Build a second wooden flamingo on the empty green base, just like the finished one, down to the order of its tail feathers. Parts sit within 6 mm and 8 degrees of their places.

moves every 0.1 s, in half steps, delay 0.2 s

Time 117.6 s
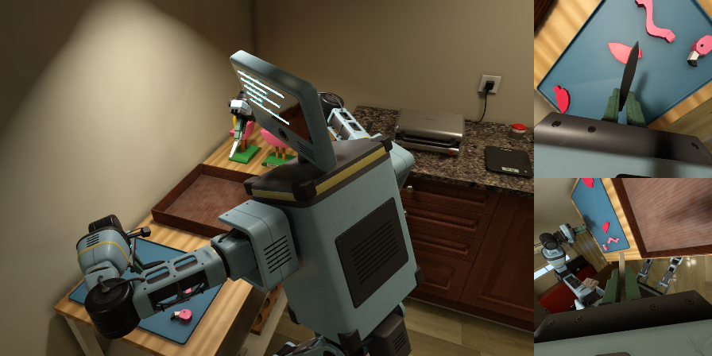C534 R464665555477576438548564560009e548647579 L386726459517596523524519405013e408668377

L555440592513470470500
L553440593511470471500
L553438593510472469500
L555438594510474469500
L555438594508476470500e482494558
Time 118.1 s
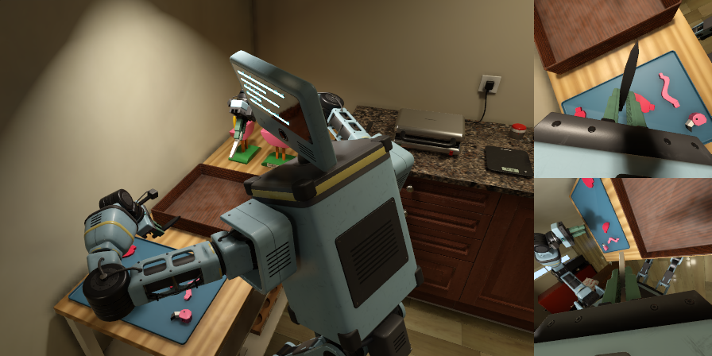C534 R464665555477576439548564560009e548647579 L400710485532585542555520419013e403667388

L555436594508478470500e484490562
L552436591507480471500e487490563
L549440583506484473500
L539450566504488480500
L528462547503492488500
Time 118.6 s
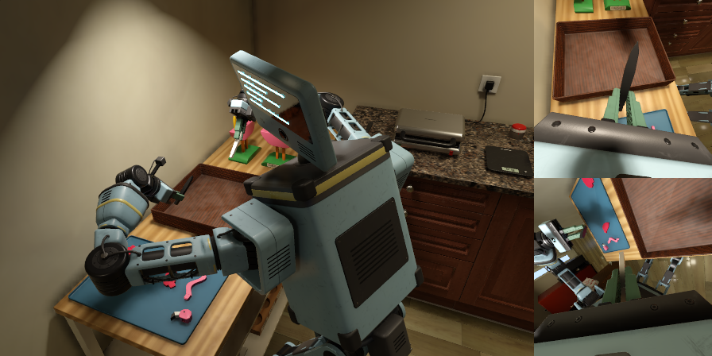C534 R464665555477576439548564561009e548647579 L414693510543571556575507434013e399666404

L513478525501496493500
L503494507501498497500
hold
hold
hold
